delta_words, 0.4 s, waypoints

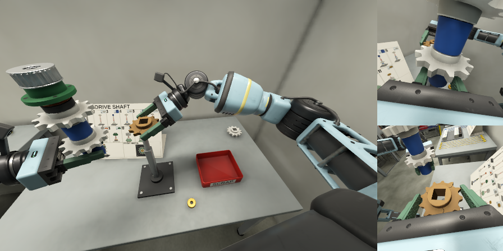R -144 255 303, -81 48 -34, -39 1 92, 95. L -240 260 217, 85 16 51, 51 0 -86, 44. Base. Head -17 40. Camera 1333, 0 64 77, 100 0 0

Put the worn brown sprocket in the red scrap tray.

R right 88 down 16 away 14 tipaway 2 cw 6 tipright 5 close 10 L up 2 tipaway 0 close 10 B500500500
